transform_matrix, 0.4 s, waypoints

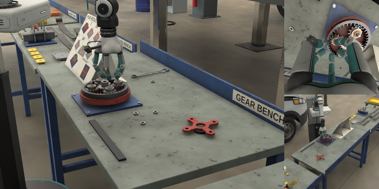R 488 -33 139, 1 0 -100, -2 100 0, 37, tips 0 -27 146, 25 -8 146, 16 22 146, -16 21 147, -25 -8 147. Base. Camera 846 -1333 584, -17 92 -37, 98 17 -2
matrix: -1.000 -0.023 0.005 0.488 -0.023 1.000 0.002 -0.033 -0.005 0.002 -1.000 0.139; gripper: 0.037; thumb: 0.000 -0.027 0.146; index: 0.025 -0.008 0.146; middle: 0.016 0.022 0.146; ring: -0.016 0.021 0.147; little: -0.025 -0.008 0.147
base: 0.000 0.000 0.000

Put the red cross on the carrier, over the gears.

matrix: -1.000 -0.023 0.007 0.491 -0.023 1.000 -0.002 -0.037 -0.006 -0.002 -1.000 0.139; gripper: 0.038; thumb: 0.000 -0.026 0.146; index: 0.026 -0.008 0.146; ring: -0.015 0.021 0.147; little: -0.026 -0.009 0.146
